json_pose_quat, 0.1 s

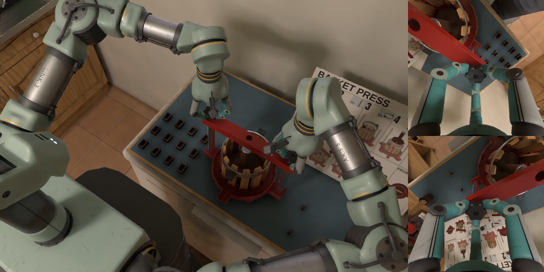R 472 -268 267, 0 0 -100, 86 51 0, 26, tips 0 -21 146, 18 11 146, -19 11 146. L 478 -20 268, 0 0 -100, -93 37 0, 27, tips 0 21 145, 19 -11 146, -18 -11 146. Base. Camera 46 -311 990, 42 31 -85, 56 -83 -3
{"right": {"position": [0.472, -0.268, 0.267], "rotation": [0.000, -0.493, -0.870, -0.001], "gripper": 0.026, "thumb": [0.000, -0.021, 0.146], "index": [0.018, 0.011, 0.146], "middle": [-0.019, 0.011, 0.146]}, "left": {"position": [0.478, -0.020, 0.268], "rotation": [0.000, 0.562, -0.827, 0.002], "gripper": 0.027, "thumb": [0.000, 0.021, 0.145], "index": [0.019, -0.011, 0.146], "middle": [-0.018, -0.011, 0.146]}, "base": [0.000, 0.000, 0.000]}

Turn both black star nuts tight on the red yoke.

{"right": {"position": [0.471, -0.269, 0.269], "rotation": [0.001, -0.460, -0.888, -0.001], "gripper": 0.027, "thumb": [0.000, -0.023, 0.146], "index": [0.020, 0.011, 0.146], "middle": [-0.020, 0.011, 0.146]}, "left": {"position": [0.478, -0.019, 0.270], "rotation": [0.000, 0.590, -0.807, 0.001], "gripper": 0.028, "thumb": [0.000, 0.022, 0.145], "index": [0.021, -0.011, 0.146], "middle": [-0.020, -0.011, 0.146]}}
